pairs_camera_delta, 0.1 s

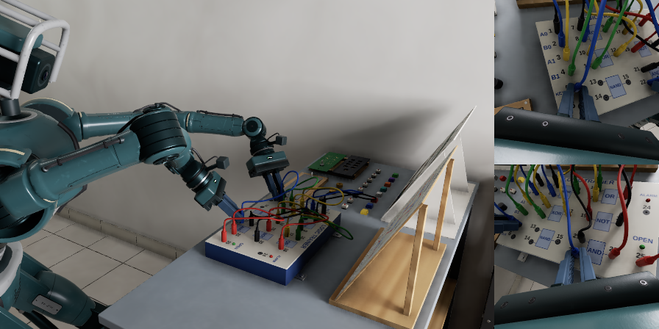R -23 130 1157, 70 69 21, -8 36 -93, 11. L 90 87 1271, 33 91 -24, -87 19 -46, 11. Base. Camera 600, 0 -93 -36

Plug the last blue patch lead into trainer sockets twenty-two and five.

R: position x=+1 y=-2 z=-1 rotation rx=+0.1 ry=-0.3 rz=+0.9 grip=-11 | L: position x=+0 y=-1 z=-1 rotation rx=+0.4 ry=-0.1 rz=+0.4 grip=-11 | base forward=+0 left=+0 turn_left=+0.0
